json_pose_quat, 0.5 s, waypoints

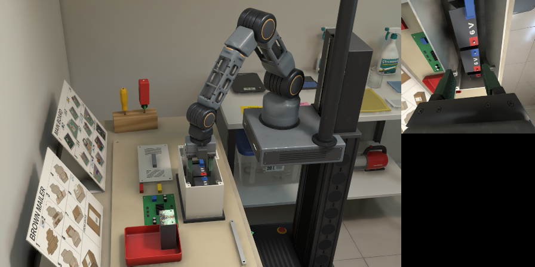R 404 265 986, 1 1 -100, -100 -1 -1, 55. Base. Camera 595 1575 1920, -12 -84 -52, -99 13 2
{"arm": {"position": [0.404, 0.265, 0.986], "rotation": [0.004, -0.709, 0.705, 0.000], "gripper": 0.055}, "base": [0.000, 0.000, 0.000]}

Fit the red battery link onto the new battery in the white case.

{"arm": {"position": [0.568, 0.166, 0.984], "rotation": [0.002, -0.709, 0.705, 0.001], "gripper": 0.030}}
